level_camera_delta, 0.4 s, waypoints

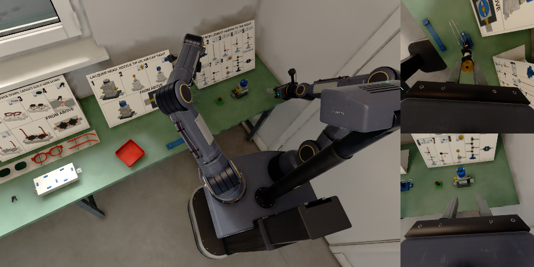R 486 983 767, -31 75 59, 89 0 46, 41. L 54 928 740, 1 100 1, 1 -1 100, 26. Base. Camera 1949, 10 89 45, 99 -11 0

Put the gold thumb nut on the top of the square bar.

R501500500500500500500 L499508500500500500474 B500500500
